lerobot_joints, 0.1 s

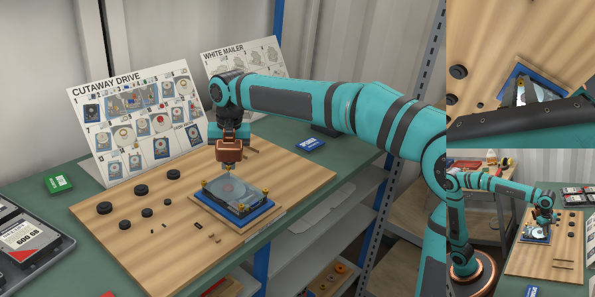R joints 15 2 99 0 79 -140, 658 -166 85, 0 -1 -100, -83 -56 0, 15. Base. Camera 170 556 647, 50 -71 -51, -81 -58 1
{"j1.pos": 15.4, "j2.pos": 2.4, "j3.pos": 98.7, "j4.pos": -0.4, "j5.pos": 78.7, "j6.pos": -139.5, "grip.pos": 13, "forward.pos": 0.0, "left.pos": 0.0, "turn_left.pos": 0.0}

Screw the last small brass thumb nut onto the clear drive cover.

{"j1.pos": 15.4, "j2.pos": 2.5, "j3.pos": 98.8, "j4.pos": -0.4, "j5.pos": 78.4, "j6.pos": -139.5, "grip.pos": 9, "forward.pos": 0.0, "left.pos": -0.1, "turn_left.pos": 0.0}
